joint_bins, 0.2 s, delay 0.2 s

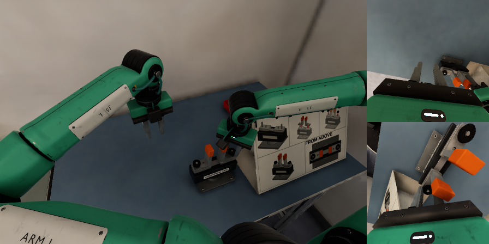R joints 97 -16 -105 81 -85 76 -64, 456 236 119, 7 -2 -100, 35 94 0, 25. L joints 118 91 -108 121 -84 99 -116, 408 484 232, -2 -2 -100, 56 -83 0, 30. Torso joints 674. Base. Camera 40 334 648, 71 12 -70, 15 -99 -2

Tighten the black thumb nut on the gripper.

129 125 127 122 134 131 199 0 128 128 128 128 128 128 128 70 128 128 128 128
